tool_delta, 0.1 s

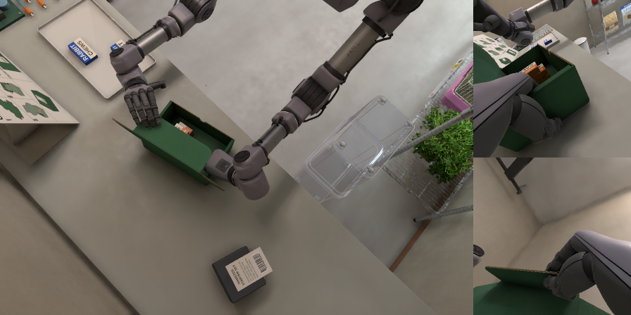R -99 885 369, 38 2 -93, 2 -100 -2, 0, tips 14 38 124, 21 49 125, 5 51 125, -11 53 121, -29 52 110. L 91 1094 323, -1 99 16, 79 11 -60, 3, tips 17 -39 122, 21 -58 125, 5 -56 124, -12 -55 121, -30 -57 109. Base. Camera 1961, 13 95 30, 99 -13 0

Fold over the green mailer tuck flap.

R501497500500500502500t505532483i498480490m500492496r500496498l501495498 L502502505500500500497t503477489i499513495m500510495r501503499l499500500 B500500500
